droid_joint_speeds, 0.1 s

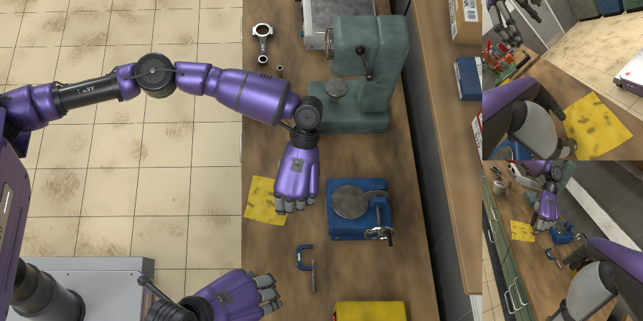R joints 96 41 -68 107 78 -79 30, 763 -168 240, 0 0 -100, 82 57 0, 168, tips 26 -19 216, 37 182 218, 7 183 219, -22 184 213, -49 181 180. L joints 102 18 -113 38 148 -82 -91, 927 229 45, -1 0 -100, 22 97 0, 32, tips 27 -41 218, 27 -123 220, 11 -76 130, -17 -71 116, -37 -68 104. Torso joints 393. Camera 849 -521 1728, -4 47 -88, 100 1 -4

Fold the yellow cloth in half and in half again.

[0.03, -0.01, 0.02, -0.02, 0.02, -0.02, -0.01, 0.00, 0.000, 0.000, 0.000, 0.000, 0.000, 0.000, 0.000, 0.000, 0.000, 0.000, 0.000, 0.000, 0.000, 0.000, 0.000, 0.03, 0.01, 0.01, 0.01, -0.01, -0.01, 0.02, 0.81, 0.000, 0.000, 0.000, 0.000, 0.000, 0.000, 0.000, 0.000, 0.000, 0.000, 0.000, 0.000, 0.000, 0.000, 0.000, -0.021]
